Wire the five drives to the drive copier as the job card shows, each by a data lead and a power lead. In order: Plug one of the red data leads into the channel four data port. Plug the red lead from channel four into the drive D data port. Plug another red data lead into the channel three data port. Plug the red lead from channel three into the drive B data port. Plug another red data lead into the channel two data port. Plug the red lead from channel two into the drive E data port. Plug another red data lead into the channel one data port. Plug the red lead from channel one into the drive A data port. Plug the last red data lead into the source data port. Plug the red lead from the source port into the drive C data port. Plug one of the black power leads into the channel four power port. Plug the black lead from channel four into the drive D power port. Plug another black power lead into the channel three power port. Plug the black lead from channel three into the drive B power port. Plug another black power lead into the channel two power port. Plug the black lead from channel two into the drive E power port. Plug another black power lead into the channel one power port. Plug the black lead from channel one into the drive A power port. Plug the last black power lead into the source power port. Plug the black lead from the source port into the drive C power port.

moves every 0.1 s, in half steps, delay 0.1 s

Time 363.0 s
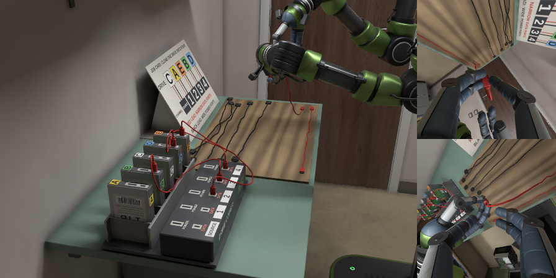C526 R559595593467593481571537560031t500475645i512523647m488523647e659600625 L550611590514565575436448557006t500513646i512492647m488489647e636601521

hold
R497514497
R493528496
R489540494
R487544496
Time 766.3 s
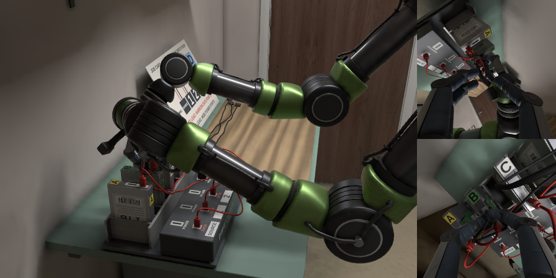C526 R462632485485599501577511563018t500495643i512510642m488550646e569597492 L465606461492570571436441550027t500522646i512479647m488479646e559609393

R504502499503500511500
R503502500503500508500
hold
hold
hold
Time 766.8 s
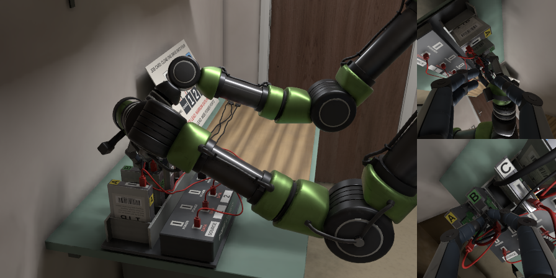C526 R462632485479598503576514563018t500495643i512510642m488550646e572599492 L465606461492570571436441550027t500522646i512479647m488479646e559609393

R503500500
R503498500499500499500
hold
R501496499499500496500
R501498499
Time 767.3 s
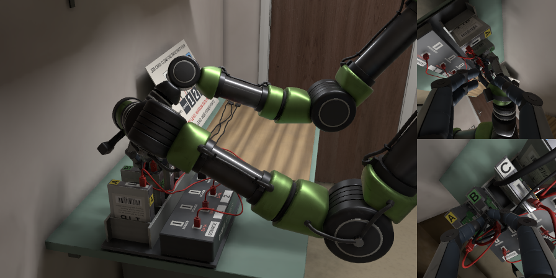C526 R462632485480598502577514563018t500495643i512510642m488550646e572599492 L465606461492570571436441550027t500522646i512479647m488479646e559609393

R501500499
hold
R503504500
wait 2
R503498500499500496500
R503494500497500492500
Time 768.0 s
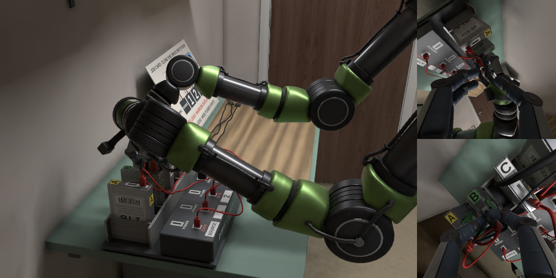C526 R462632485481598502577513563018t500495643i512510642m488550646e571598492 L465606461492570571436441550027t500522646i512479647m488479646e559609393

R501494499496500487500
R500494500496500485500
hold
R501498499
R503502500
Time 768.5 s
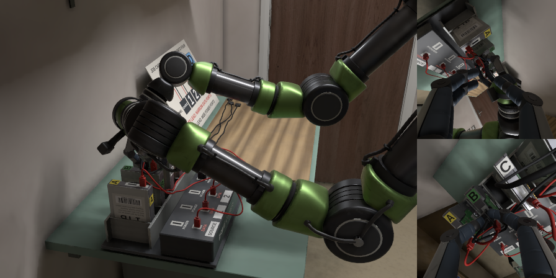C526 R462631484489599500578509563018t500495643i512510642m488550646e567595492 L465606461492570571436441550027t500522646i512479647m488479646e559609393

hold
R503502500
R500502500
hold
hold
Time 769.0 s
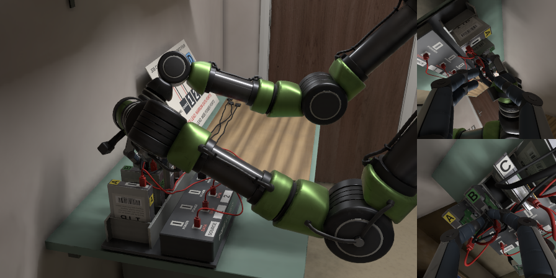C526 R462632484490599500578508563018t500495643i512510642m488550646e567594492 L465606461492570571436441550027t500522646i512479647m488479646e559609393

R501500499501500504500
R503502500502500510500
R504504499502500513500
R507506498503500514500
R506506497504500513500
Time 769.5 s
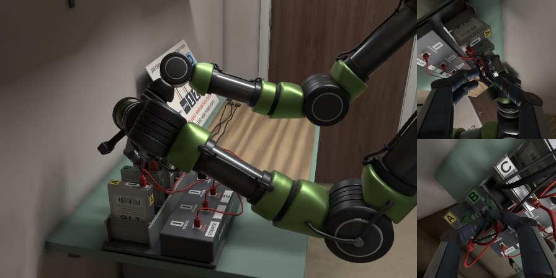C526 R462632485486599501577511563018t500495643i512510642m488550646e568596492 L465606461492570571436441550027t500522646i512479647m488479646e559609393

R506508497503500511500
R504510499503500508500
R504512499
hold
hold
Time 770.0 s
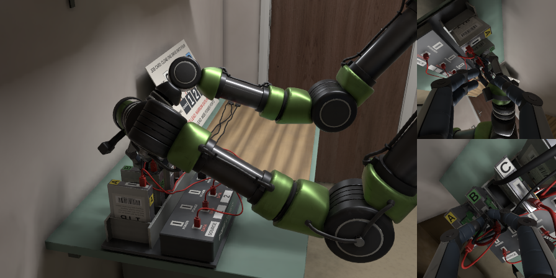C526 R462632484478598503576515563018t500495643i512510642m488550646e572599491 L465606461492570571436441550027t500522646i512479647m488479646e559609393

hold
R501514499
R503516500
R503520500
R503522500
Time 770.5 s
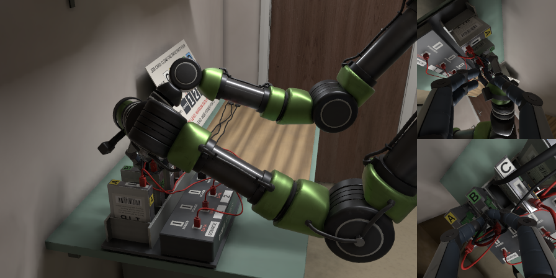C526 R462632484478598503576515563018t500495643i512510642m488550646e572599491 L465606461492570571436441550027t500522646i512479647m488479646e559609393

R503524500499500496500 L500500500
R503524500497500494500
R503524500
hold
R503522500499500496500
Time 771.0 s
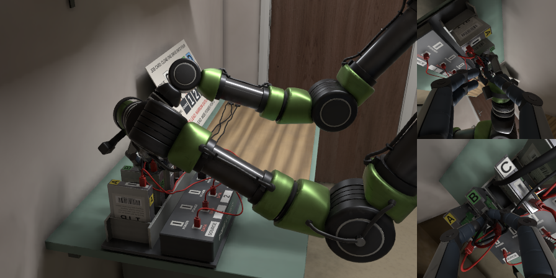C526 R462633485479598503577515563017t500495642i512510642m488550646e572599492 L465606461492569571436441550027t500522646i512479647m488479646e559609393

hold
hold
hold
hold
hold
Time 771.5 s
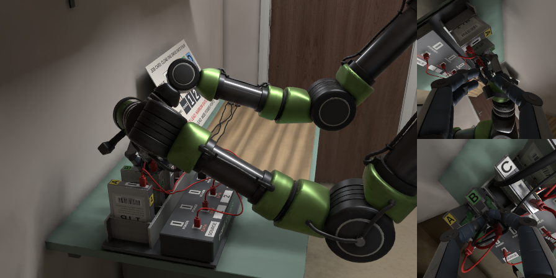C526 R462633484480598502577514562017t500495642i512510642m488550646e571598492 L465606461492570571436441550027t500522646i512479647m488479646e559609393

L499500501
hold
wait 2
R506522500
R507522498500500500500
R508524497
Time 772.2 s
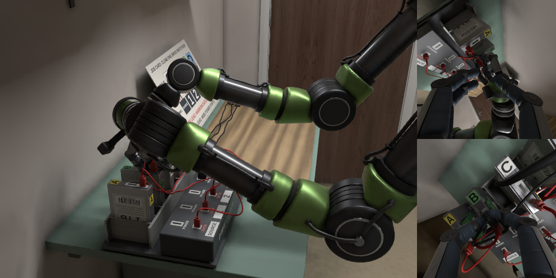C526 R462633485480598502577515562017t500495642i512510642m488550646e571598492 L465606461492569571436441550027t500522646i512479647m488479646e559609394

R510524498501498501500
R510526498
hold
hold
hold
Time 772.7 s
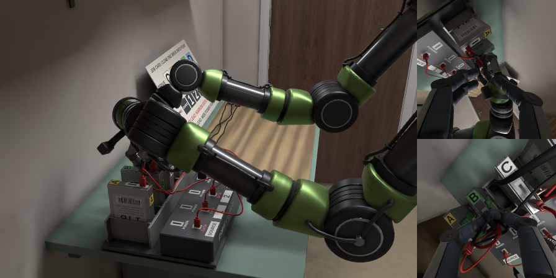C526 R462633485477597503576516563017t500495642i512510642m488550646e573599492 L465606461492569571436441550027t500522646i512479647m488479646e559609394

R507522498
R504516499
R504512499
R503508500500500497500
R503504500500500500500
R503502500
hold
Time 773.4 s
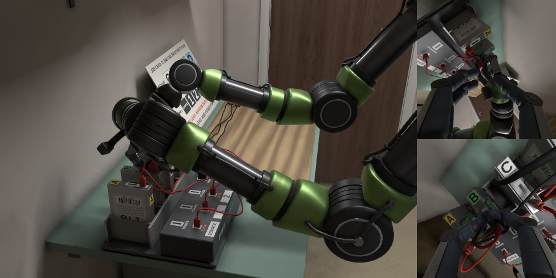C526 R462633485478597503576516563017t500495642i512510642m488550646e573599492 L464606461492570571436441550027t500522646i512479647m488479646e559609394

hold
R503502500
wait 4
L504498501
hold
hold
L503500500
hold
hold
Rt500484505i500512499
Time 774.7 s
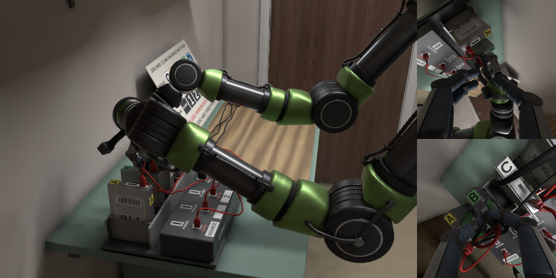C526 R462633485478597503576516563018t500495642i512510642m488550646e573599492 L465606461492570571436441550027t500522646i512479647m488479646e559609393

Rt500474506i500513497
Rt500466506i500512496
Rt500484503i500507501
Rt500509499i500499505
Rt500521497i500493504
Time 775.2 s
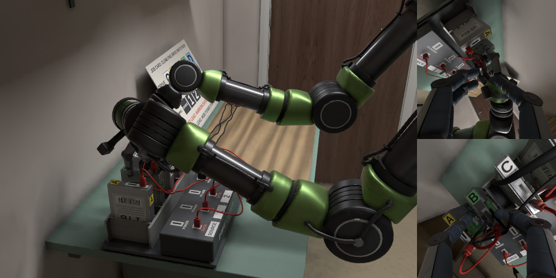C526 R462634485478597503576516563053t500466649i512522640m488550646e573600492 L465606461492570571436441550027t500522646i512479647m488479646e559609393

Rt500519496i500494504
Rt500511498i500496504 L503498500
Rt500505499i500493503
Rt500504499i500491502
Rt500506499i500490502
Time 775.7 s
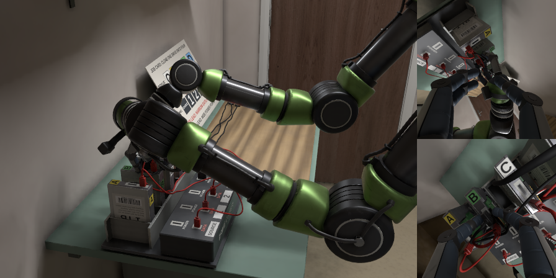C526 R462633485478597503576516563030t500487646i512518647m488550646e573599492 L465606461492570571436441550027t500522646i512479647m488479646e559609393

Rt500504499i500490500
Rt500502499i500491497
Rt500500499i500495495
Ri500502496
R501502496t500499499i500506496
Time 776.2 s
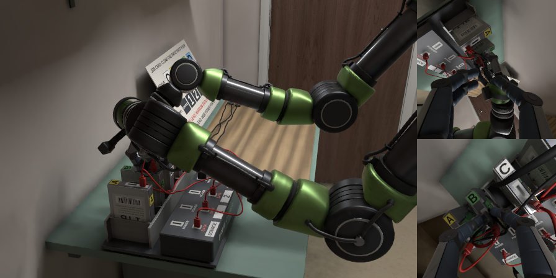C526 R462633485478597503576516563026t500490645i512517647m488550646e573599492 L465606461492570571436441550027t500522646i512479647m488479646e559609394

R501496496499500499500t500497501i500504496
R503492497498500493500t500496502i500501496
R501486499496500487500i500497499
R500484500494500480500t500500501i500492502
R500488503494500477500t500502500i500495504
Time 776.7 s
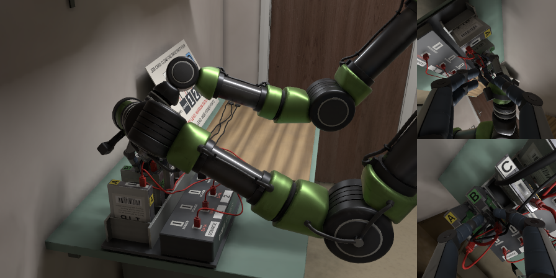C526 R462632484482598502577513563030t500487646i512519643m488550646e571598492 L465606461492570571436441550027t500522646i512479647m488479646e559609393

R500490503494500477500i500498502
R501492501494500480500
R503494500496500485500i500501500
R503494500
hold
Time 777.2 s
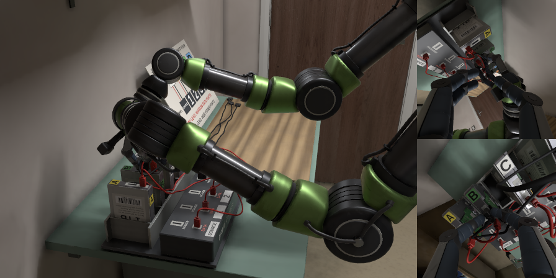C526 R462631484496600498578505562027t500489646i512516646m488550646e564592493 L465606461492570571436441550027t500522646i512479647m488479646e559609393

R501496501499500499500
hold
hold
R503500500
hold
R503500500
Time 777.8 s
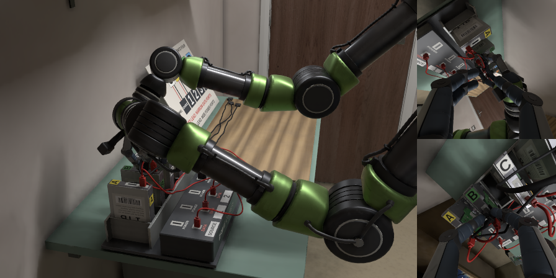C526 R462631484497600497578504562027t500489646i512516646m488550646e563591493 L465606461492570571436441550027t500522646i512479647m488479646e559609393

R503500500
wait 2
Rt500510496i500490499
Rt500516492i500477488
Ri500477488
Rt500519488i500475486
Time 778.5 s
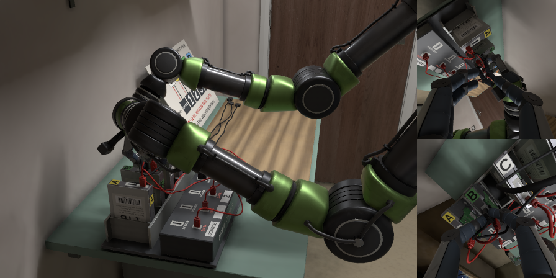C526 R462631484497600497578504562018t500495644i512511645m488550646e563591493 L465606461492570571436441550027t500522646i512479647m488479646e559609393

Rt500527480i500475485
hold
Ri500474485
Rt500523483i500472484
Rt500522484
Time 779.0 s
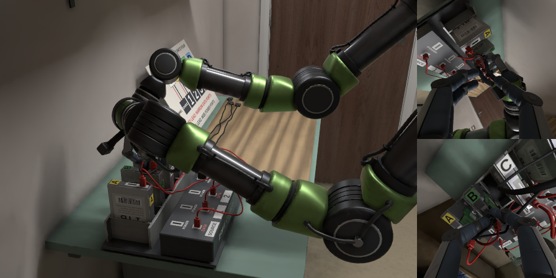C526 R462631485497600497578504562015t500499640i512513645m488550646e563591493 L464606461492570571436441550027t500522646i512479647m488479646e559609393

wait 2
R504498499
R504500499
R504504499
R506508500
R506512500
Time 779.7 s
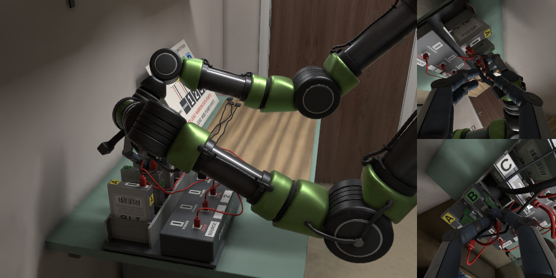C526 R462631484497600497578504562014t500500640i512514645m488550646e563591493 L465606461492570571436441550027t500522646i512479647m488479646e559609393

R506516500
R506518500
R506520500
R507522501500500497500
R507524501
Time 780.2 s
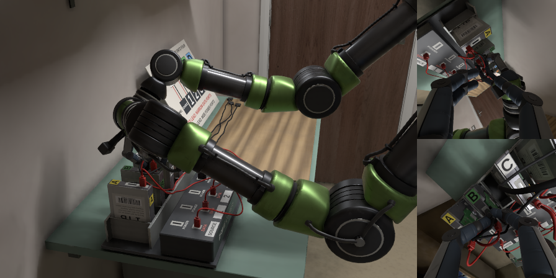C526 R462632484496600497578505562014t500501639i512514644m488550646e563591493 L465606461492569571436441550027t500522646i512479647m488479646e559609393

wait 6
L500498503
hold
hold
R508522500
R507522498
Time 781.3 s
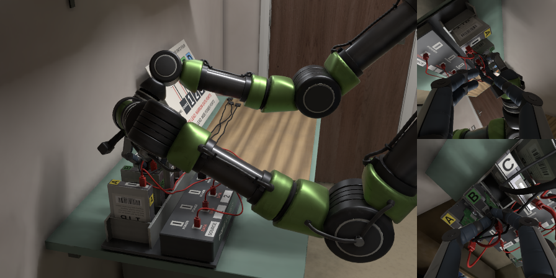C526 R461632484496600498578504562014t500501639i512515644m488550646e563591493 L465606461492569571436441550027t500522646i512479647m488479646e559609394

R506522497
hold
R504522496
R504522496
hold
hold
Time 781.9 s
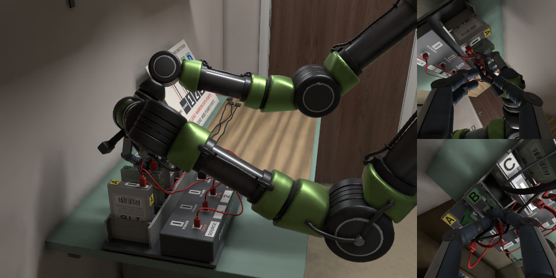C526 R461633484497600498578504562013t500503638i512516645m488550646e562590493 L465606461492570571436441550027t500522646i512479647m488479646e559609394

hold
hold
hold
L500500497
hold
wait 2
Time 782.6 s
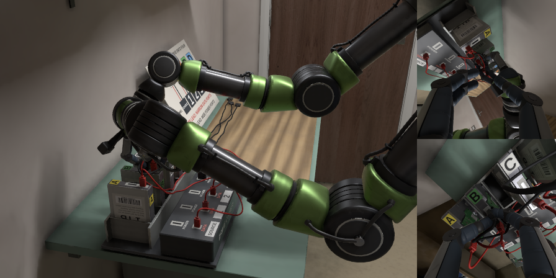C526 R461633484497600498578504562013t500503637i512517645m488550646e562590493 L465606461492570571436441550027t500522646i512479647m488479646e559609394

hold
R506516500
R506512500
R503508500503500497500
R501504499510500496500
R501504496517500494500
R501506496520500494500
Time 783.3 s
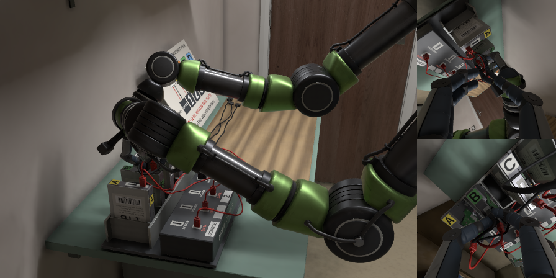C526 R461633484498600501578501562013t500503638i512516645m488550646e561589492 L465606461492570571436441550027t500522646i512479647m488479646e559609393

R501506496523500494500
R501506496523500494500
R501506496524500493500
R501506499523500494500
R501506499515500496500
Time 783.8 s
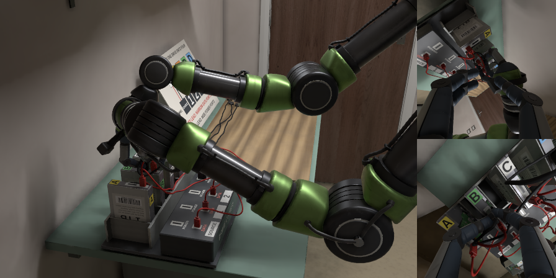C526 R461633483503599517578487561013t500503638i512517645m488550646e559587488 L465606461492570571436441550027t500522646i512479647m488479646e559609393

R503504500510500498500
hold
hold
R503504503
hold
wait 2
